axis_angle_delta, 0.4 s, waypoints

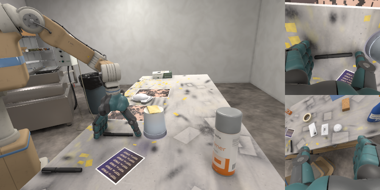R 649 -264 1159, 35 56 -75, 55 -77 -31, 156, tips 0 -96 181, 43 93 184, 14 93 184, -14 93 184, -43 93 184. L 309 467 976, -1 -2 -100, 69 72 -2, 154, tips 0 94 180, 43 -86 184, 14 -86 184, -14 -86 184, -43 -86 184. Camera 916 263 1345, -82 47 -32, 52 85 -8

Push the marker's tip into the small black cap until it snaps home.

right position: 0.0 0.0 0.0; rotation: 0.59 -0.80 -0.10 0.1
left position: 0.0 0.0 3.0; rotation: 0.62 -0.78 0.00 6.8; gripper: 15.3; thumb: 0.0 -0.3 0.0; index: 0.0 0.0 0.0; middle: 0.0 0.0 0.0; ring: 0.0 0.0 0.0; little: 0.0 0.0 0.0
